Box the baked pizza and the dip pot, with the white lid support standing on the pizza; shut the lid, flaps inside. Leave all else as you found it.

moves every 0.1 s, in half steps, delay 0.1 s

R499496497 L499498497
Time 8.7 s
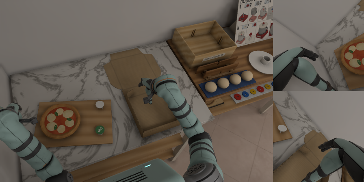C556 R527705384500600500458500591081t513490603i518589604m503590605e582709331 L408695342500600500542500409081t513510603i518411604m503410605e450706289

Lm500501500
Li498500500m500516499
Li497500500m500537488
Li496500500m501547468
Li497500500m502535463
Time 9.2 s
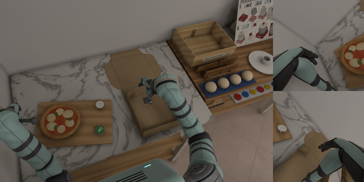C556 R527705384500600500458500591081t513490603i518589604m503590605e582709331 L408695342500600500542500409069t513510603i515411604m504448593e450706289

hold
Li499500500
Lm500502494
Lm500500495
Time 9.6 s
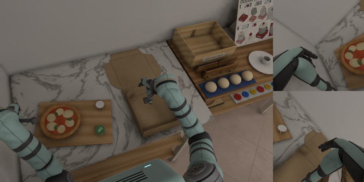C556 R527705384500600500458500591081t513490603i518589604m503590605e582709331 L408695342500600500542500409061t513510603i513411604m505463566e450706289

Rm500499500 Lm500500497
Ri498500500m500484499
Ri496500500m500463488
Ri496500500m501453468
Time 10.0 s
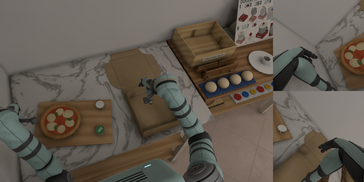C556 R527705384500600500458500591078t513490603i516589604m503571603e582709331 L408695342500600500542500409061t513511603i513411604m505464563e450706289

Ri497500500m502464463
Rm501484473
Rm501496488
Rm500499494
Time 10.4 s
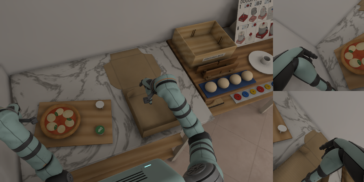C556 R527705384500600500458500591061t513490603i513589604m505537567e582709331 L408695342500600500542500409061t513511603i513411604m505464563e450706289

Rm500500496 Li500501500
R482504497t500506501i500495501m500500497 L500510504t500494501i500506501e483512489
R453516498t500509500i500490498 L500530517501500498500t500491500i500510498e459528473
R424526501499500502500t500512495i500487493 L498550532t500488495i500514490e435538458
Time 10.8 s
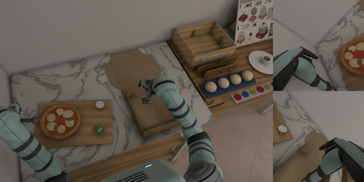C556 R524706384500600500458500591056t513493604i513585605m505537563e580710331 L408697344500600500542500409055t513507604i513415605m505464563e449707288

R404532502t500513488i500487486 L498570542503500497500t500487488i500513487e418538447
R396534501t500511487i500491489 L498580547504500495500t500489488i500507491e412528445
R396536501501500503500t500508499i500494499m500500499 L500582548t500492498i500505499m500500499e414512452
R398538502500500504500t500500498i500500498m501500500 L500580548504502495500t500500498i500501498e420498463
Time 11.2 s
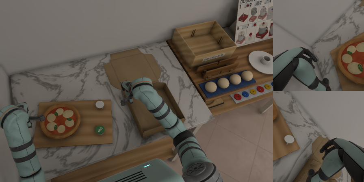C556 R500715385499600499458501591031t513509594i513569593m505537562e563712333 L408715355502600500543499409031t513491594i513431593m505464563e429714276

R398538502t500502498i500499499m501500500 L500580548t500498498i500501499e442492479
R398536502t500510497i501490496m500500499 L501572541504500495500t500490497i501509497m500500498e473492493
R505494498500500500500t500498498i500500499m499500500 L501496498500500500500t500501498i500499499m500500501
Rt500501498i500499499 Lt500498498i500502498m500500501
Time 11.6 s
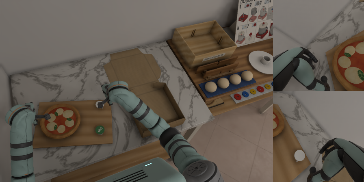C556 R487720386499600498458501591023t513514593i514563591m505537562e554712334 L409724360503600500542499409023t513486592i514437591m505464561e423714274

Rt500509496i501494497m500500499 Lt501491496i501508497m500500499
Rt501519494i502484494m500500497 Lt502481494i503517493m500500497
Rt502519494i503483493 Lt502481495i503516494
Rt500490501i499506503m500500502 Lt499510502i499493503m500500502
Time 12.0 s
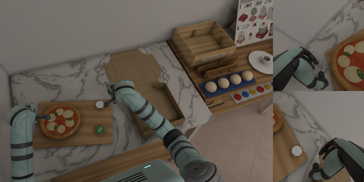C556 R489719386498600498458501591008t514525588i515554587m505537560e556712333 L409724360503600500542499409007t514475588i515447587m505464560e423714274

Rt499483504i497517505m500500502 Lt498518504i497482506m500500502
Ri497517505 Lt498518503
Rt499492501m500500501 Lm500500501
hold
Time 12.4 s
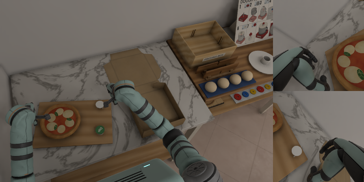C556 R489719386498600498458501591028t513511591i513568591m505536562e556712333 L409724360503600500542499409029t513489591i513432592m505464562e423714274

L501496498 B500495505
B500484517
B500469533
B500457546
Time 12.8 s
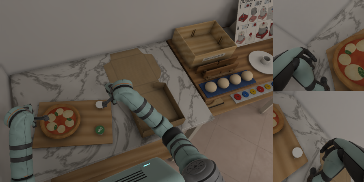C556 R487719386499600498455501589030t513510591i513568592m505536562e556712336 L408724358504600500545499411030t513490591i513431592m505464562e425714273

B501448555
B501443561
B501442562
R495498497 B502445559
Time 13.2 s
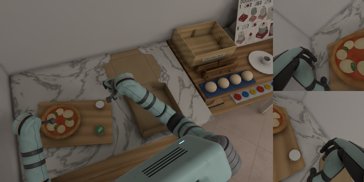C556 R486719392498600498440501580030t513510591i513568592m505536562e561712352 L412724350503600501560499420030t513490591i513431592m505464562e441714269

B502451552
B501462542
B500475527
B499489512
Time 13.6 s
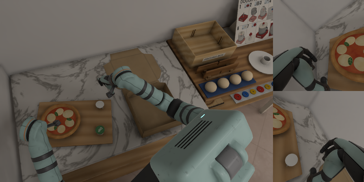C556 R481720397499600497429501570030t513510591i513568592m505536562e561712371 L415724345503600501571499430030t513490591i513431592m505464562e458714268

hold
hold
hold
hold
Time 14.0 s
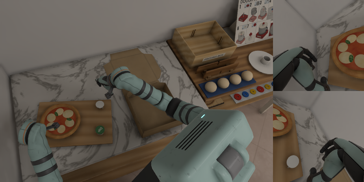C556 R480719395499600498428501570030t513510591i513568592m505536562e561712371 L414724342503600501572499430030t513490591i513431592m505464562e459714267

hold
hold
hold
hold
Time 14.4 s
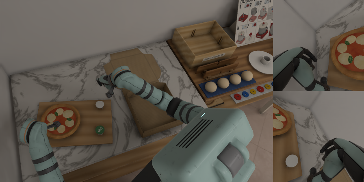C556 R481719396499600498428501570030t513510591i513568592m505536562e562712371 L415724343503600501572499430030t513490591i513431592m505464562e459714268

R474508487 L497506500
R446522479 L497514506e488494492
R428530474500500503500 L496520510503500500500
R418534470499500504500 L492524512
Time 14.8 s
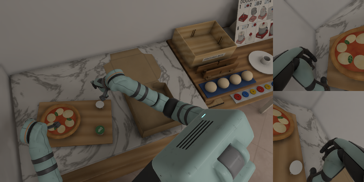C556 R471724392499600497428501570030t513510591i513568592m505536562e555711369 L414727345503600502572499430030t513490591i513431592m505464562e458713266

R413536468 L493526510
R413536468500500503500 L495522511503500500500
R424530470e447464495 L496520510
R440524477500500503500e461458510 L499516507503500500500
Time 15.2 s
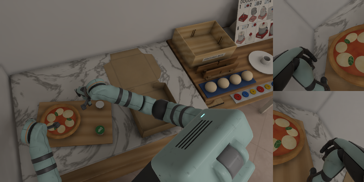C556 R452733386498600497428501570030t513510591i513568592m505536562e542705365 L412733348503600503572500430030t513490591i513431592m505464562e457713266

R467512488e478472509 L502506504
L501498501
hold
hold
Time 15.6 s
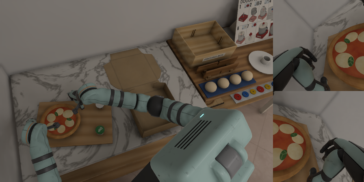C556 R447735384497600497428500570030t513510591i513568592m505536562e540702366 L412734348504600504572500430030t513490591i513431592m505464562e457713266

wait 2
R501496499 L503496497
L504494498
R503494497
hold
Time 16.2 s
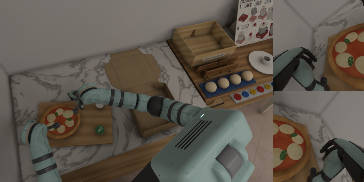C556 R447734384497600497428500570030t513510591i513568592m505536562e540702366 L412734348504600504572500430030t513490591i513431592m505464562e457713266

hold
hold
R503522500 L503522500
R504546501 L506546500
